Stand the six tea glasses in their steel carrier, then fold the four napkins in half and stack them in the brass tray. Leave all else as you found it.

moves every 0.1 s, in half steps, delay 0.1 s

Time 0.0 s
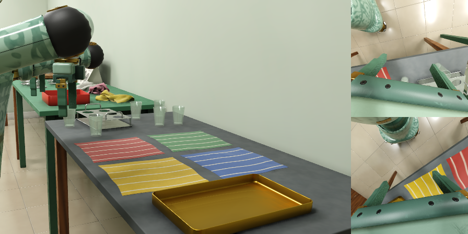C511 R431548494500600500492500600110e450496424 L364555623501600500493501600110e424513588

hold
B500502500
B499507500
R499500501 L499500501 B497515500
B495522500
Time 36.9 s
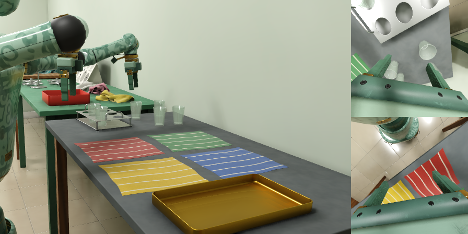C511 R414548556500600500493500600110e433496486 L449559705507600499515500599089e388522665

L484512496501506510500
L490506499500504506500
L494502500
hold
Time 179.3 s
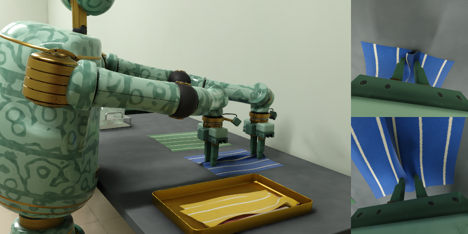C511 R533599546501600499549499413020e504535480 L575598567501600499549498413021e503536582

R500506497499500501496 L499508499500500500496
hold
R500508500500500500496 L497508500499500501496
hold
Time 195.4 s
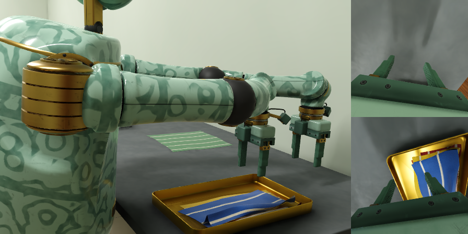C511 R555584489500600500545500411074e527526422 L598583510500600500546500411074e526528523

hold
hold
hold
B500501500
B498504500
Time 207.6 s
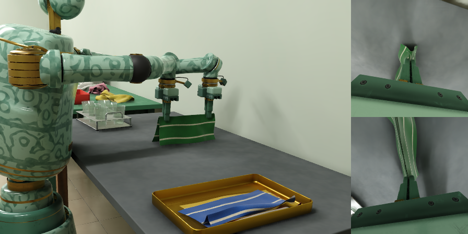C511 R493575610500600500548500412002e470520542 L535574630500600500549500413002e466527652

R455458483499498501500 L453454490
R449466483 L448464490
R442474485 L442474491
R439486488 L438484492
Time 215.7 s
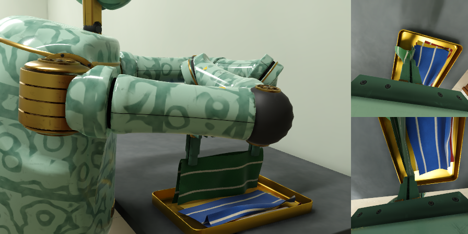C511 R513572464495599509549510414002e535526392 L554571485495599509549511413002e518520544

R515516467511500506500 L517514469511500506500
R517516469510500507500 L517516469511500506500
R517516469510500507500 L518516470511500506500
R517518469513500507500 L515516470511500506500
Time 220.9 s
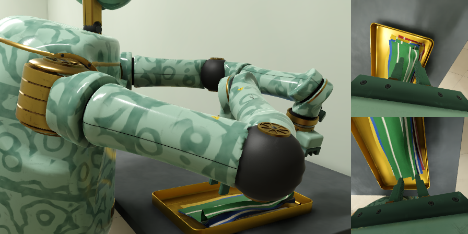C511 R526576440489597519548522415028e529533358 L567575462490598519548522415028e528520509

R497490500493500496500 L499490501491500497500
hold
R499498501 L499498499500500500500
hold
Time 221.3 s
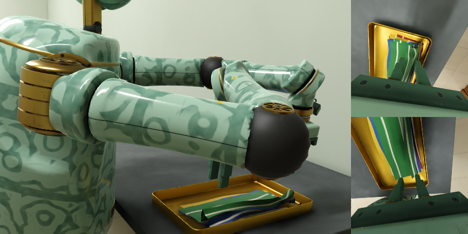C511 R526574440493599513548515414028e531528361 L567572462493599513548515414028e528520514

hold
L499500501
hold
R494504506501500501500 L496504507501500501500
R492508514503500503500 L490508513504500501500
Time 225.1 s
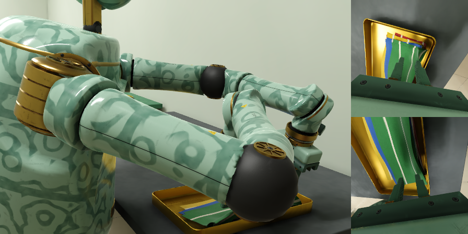C511 R527581440487596524547527416028e528536357 L566580460488597523547526416028e528522507

R494454509482500490500 L494454509483500492500
R494460509484500493500 L493462507484500493500
R496470504489500494500 L496472504489500494500
R497478503493500496500 L499478504493500496500
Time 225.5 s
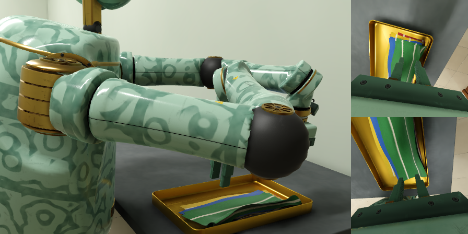C511 R526572442494599512548513414028e532526364 L565571462494599511548513413028e527519517

R499488501496500499500 L499488501
hold
hold
hold
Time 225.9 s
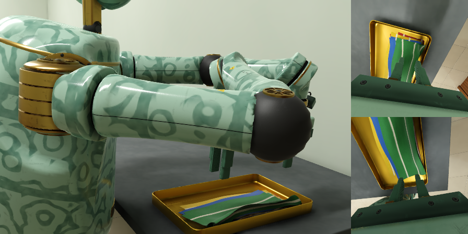C511 R526570442495599509549510413028e533524365 L565569462495599509549510413028e527518518

R492488506499500499540 L492486506499500499540
R483474511494500497540 L486474514494500497540
R472460517493498496540 L478460523493500496540
R468452521493500496540 L473450530491500497540
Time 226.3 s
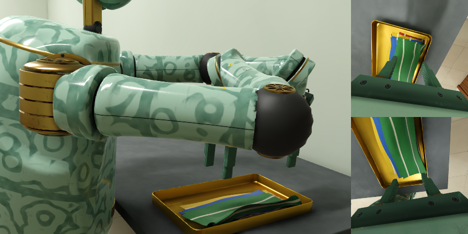C511 R525567443496600507549508413069e533522368 L564566464496600507549508413068e527517521

R469452520493500496530 L473450527491500497540
R475458517493500496500 L478458523493498496512
R480470511494500497500 L485470516
R486478509496500499500 L489478511497500500500
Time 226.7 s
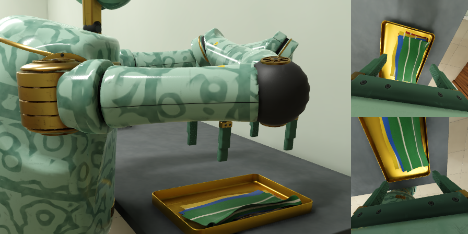C511 R519558447499600502549502413110e535514376 L559557469500600502549501413108e524512532

R492488503
L497496503
hold
hold
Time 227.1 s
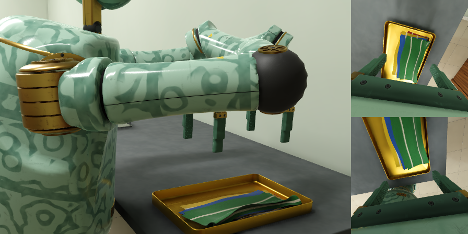C511 R517555448500600500549500413110e535511379 L557554471500600500549500413110e522510534

hold
hold
B497499500
B489494500
R497498500 B477488500
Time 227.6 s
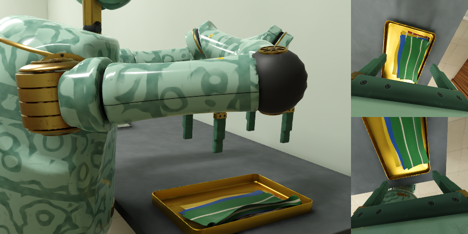C511 R516555448500600500549500413110e534511379 L557554471500600500549500413110e522510534

B464483500
B455478500
B449475500
B445473500
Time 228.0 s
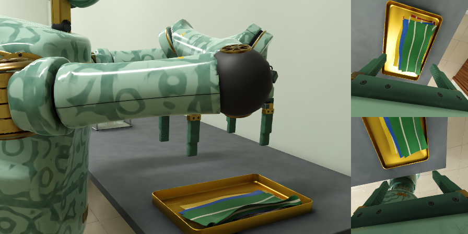C511 R500555439500600500549500413110e521511371 L541554462500600500549500413110e509510526

B444473500
B447474500
B453477500
B461481500
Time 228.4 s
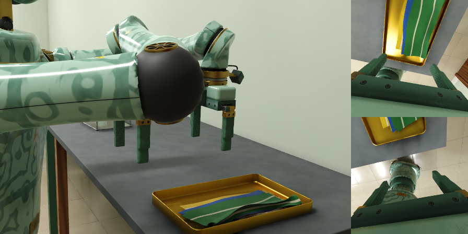C511 R475555425500600500549500413110e494511356 L516554447500600500549500413110e481510511

B472486500
B484492500
hold
hold
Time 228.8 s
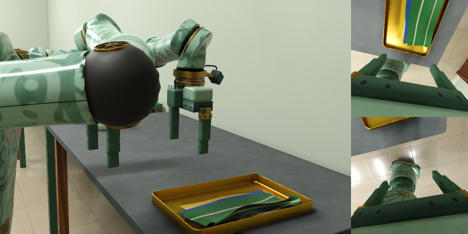C511 R467555420500600500549500413110e486511351 L508554443500600501549500413110e474510506

hold
hold
hold
hold
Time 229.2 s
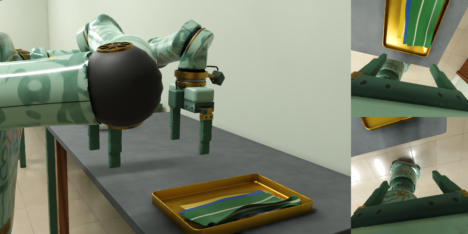C511 R468555420500600500549500413110e486511351 L508554443500600500549500413110e474510506

hold
hold
hold
hold
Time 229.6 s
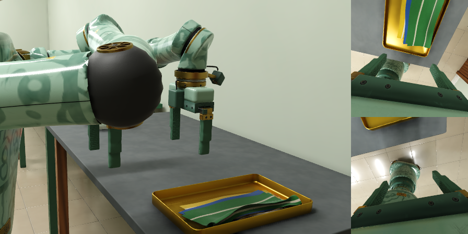C511 R468555421500600500549500413110e486511351 L508554443500600500549500413110e474510506

hold
hold
hold
hold
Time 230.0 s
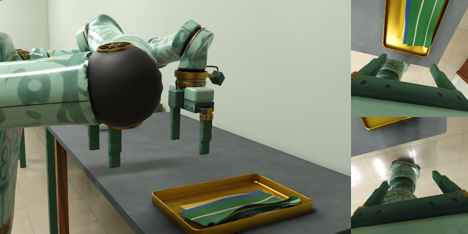C511 R468555421500600500549500413110e486511351 L508554443500600500549500413110e474510506

hold
hold
hold
hold
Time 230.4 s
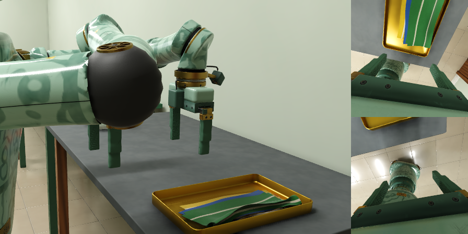C511 R468555421500600500549500413110e486511351 L508554443500600500549500413110e474510506

done
